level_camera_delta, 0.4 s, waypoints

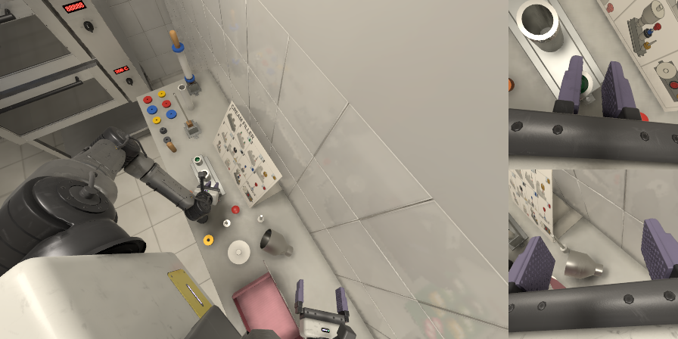R 174 616 -101, 16 35 92, 98 0 -18, 94. L -185 878 260, 14 70 70, 98 0 -19, 24. Base. Head 45 69. Camera 1011, 0 93 36, 100 0 0

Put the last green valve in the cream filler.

R500499500 L504522498 B500500500 E499500
